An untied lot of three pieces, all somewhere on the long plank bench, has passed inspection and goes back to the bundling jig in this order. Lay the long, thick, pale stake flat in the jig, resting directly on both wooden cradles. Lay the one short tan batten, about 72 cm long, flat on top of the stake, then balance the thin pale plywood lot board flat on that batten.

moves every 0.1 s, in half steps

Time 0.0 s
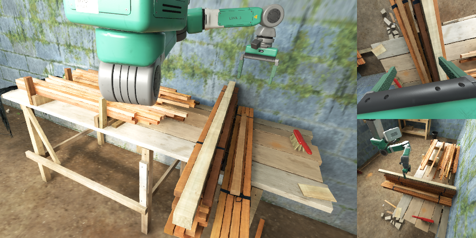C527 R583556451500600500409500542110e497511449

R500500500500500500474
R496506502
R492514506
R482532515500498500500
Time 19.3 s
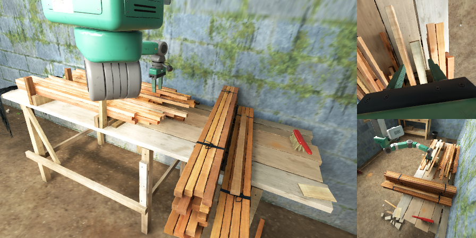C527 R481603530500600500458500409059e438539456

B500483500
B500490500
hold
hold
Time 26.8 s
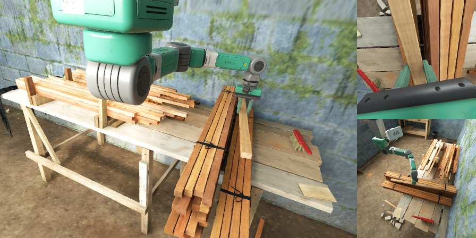C527 R586602473500600501403500522034e502539453

R408488553498466500500
R402496555498464500500
R400498557498464502500
R398498557500464502500
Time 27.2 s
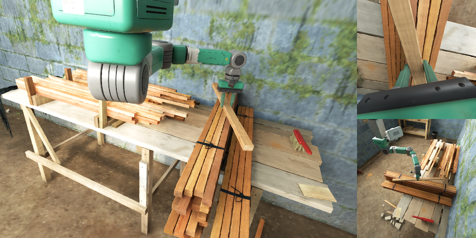C527 R567600484500600500400500497034e484539457

R400498557500464500500
R400500557500462500500
R400500557500462500500
R400498557500462500500
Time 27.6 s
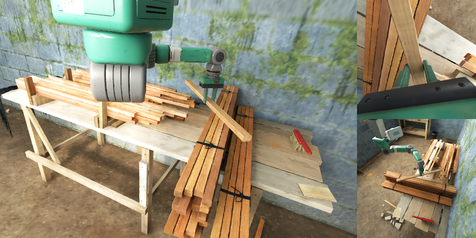C527 R547600495500600500404500471034e468541458

R398498557500462500500
R398498557500464500500
R398498559500464502500
R398498559500462502500
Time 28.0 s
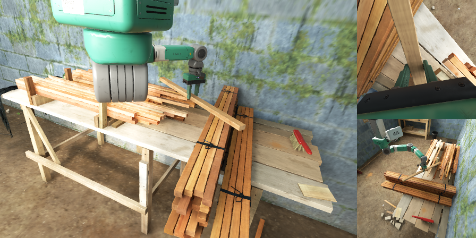C527 R526600506500600500415500447034e455543457

R400498557500462500500
R402496557500464500500
R400498557502464500500
R402498557502462502500
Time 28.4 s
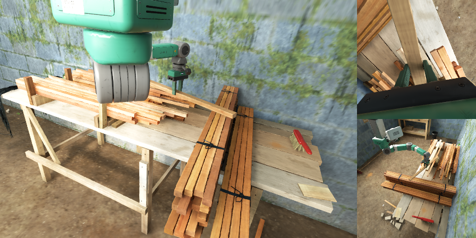C527 R506600518500600500433500426034e446544455

R406498553500464502500
R415496549500468500500
R429498540502474500500
R443498532502480502500
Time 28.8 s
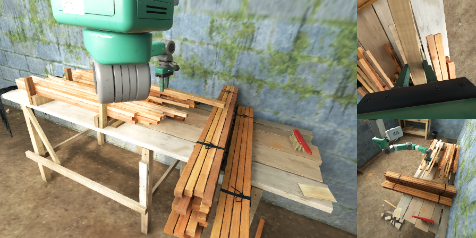C527 R488600527500600500452500412034e443545454

R463498521500488502500
R478496515500492500500
R490498506
hold
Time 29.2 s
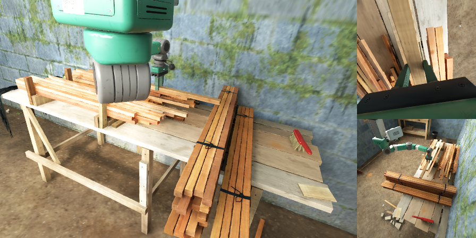C527 R483600530500600500458500409034e443545454

hold
hold
B500502500
B500507500
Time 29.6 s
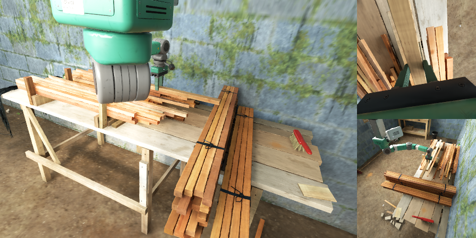C527 R482600530500600500458500409034e442545454

B500515500
B500523500
B500531500
B500538501
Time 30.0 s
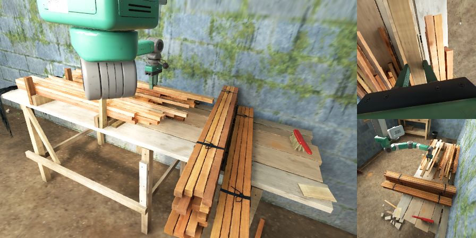C527 R472600535500600500458500409034e434545458

B501544501
B501549500
B500554500
B500559501
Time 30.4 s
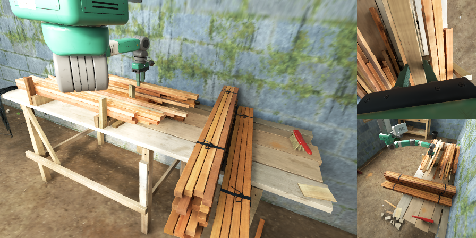C527 R452600544500600500458500409034e415545466

B501564501
B501566501
B501569500
B501570500
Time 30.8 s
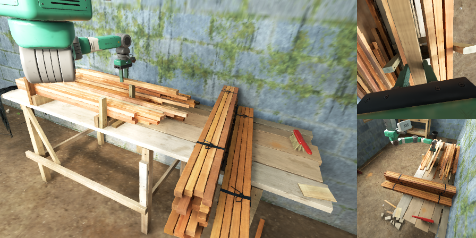C527 R424600557500600500458500409034e388545479

B501570501
R500498500 B501571501
B501570501
B501568501
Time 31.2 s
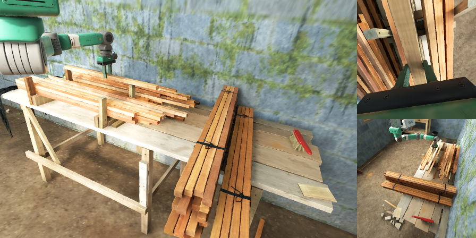C527 R396600570500600500458500409034e360545492

B501565501
B501562500
B501557500
B501551500
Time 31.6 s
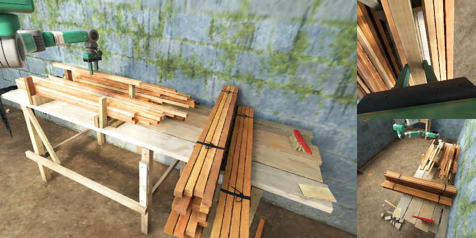C527 R371600581500600500458500409034e335545503

B501545501
B500539501
B500532500
B501525500
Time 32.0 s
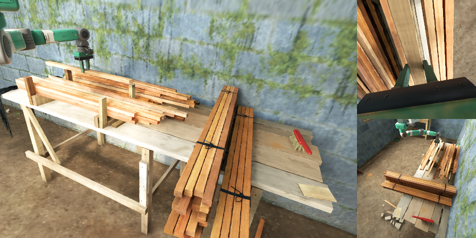C527 R357600588500600500458500409034e319545510

B501518500
B500510500
hold
hold
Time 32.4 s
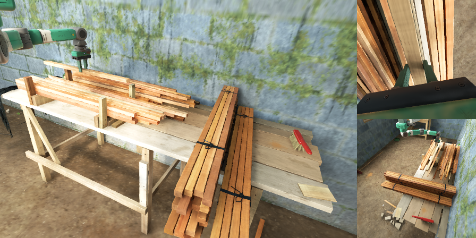C527 R353600590500600500458500409034e314545513

hold
hold
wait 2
R500508500
R500524502
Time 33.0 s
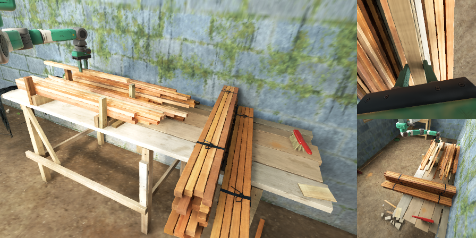C527 R354601590500600500458500409034e314545513

R500548502
R502570502
R502590502500502500500
R500600502e514544498
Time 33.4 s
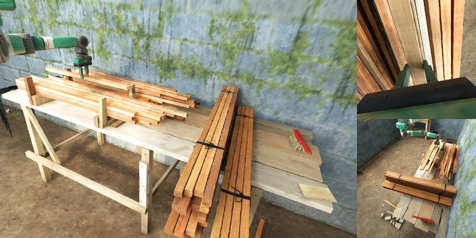C527 R354614590500600500458500409034e316552512

R500594500
R500582500
R502562500
R500540502
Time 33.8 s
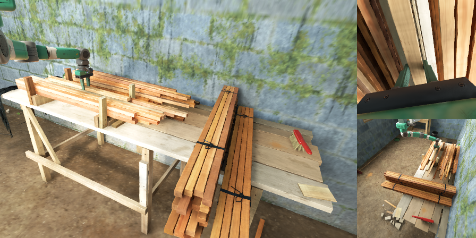C527 R354631590500600500458500409034e319560512

R500522502
R500514502
R500508500
hold
